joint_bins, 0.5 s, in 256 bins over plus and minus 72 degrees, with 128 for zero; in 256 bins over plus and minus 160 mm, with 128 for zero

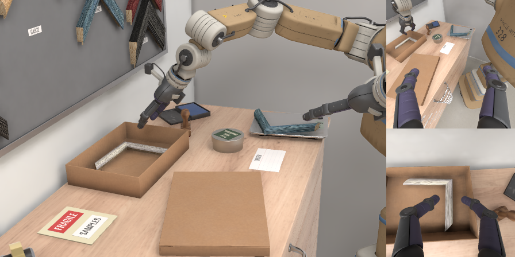R joints 113 21 -118 56 -78 -10 -99, 602 -418 99, 40 -45 -80, -75 -66 0, 44, tips 0 -31 146, 0 30 147. L joints 93 37 -47 96 -84 37 154, 367 92 252, -14 -81 -56, -98 21 -5, 126, tips 0 75 146, 0 -74 147. Torso joints 455. Camera 947 812 605, -33 -86 -39, -93 37 -3

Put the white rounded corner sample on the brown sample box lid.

126 128 127 127 131 128 125 90 128 128 128 128 128 128 128 128 128 128 128 128 128 255 128 128 128 128 128 128 128
